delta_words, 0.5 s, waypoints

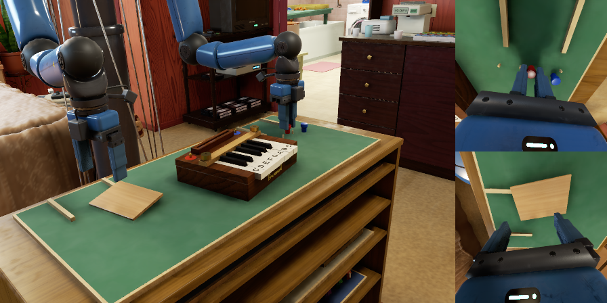R -269 329 732, 0 100 0, 85 0 -53, 90. L 157 376 1100, 1 100 -1, 76 0 65, 19. Base. Camera 423, -2 38 92, 100 5 0

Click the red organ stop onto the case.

R right 0 L left 27 up 77 near 31 tipnear 3 ccw 13 tipright 1 close 19 B500500500
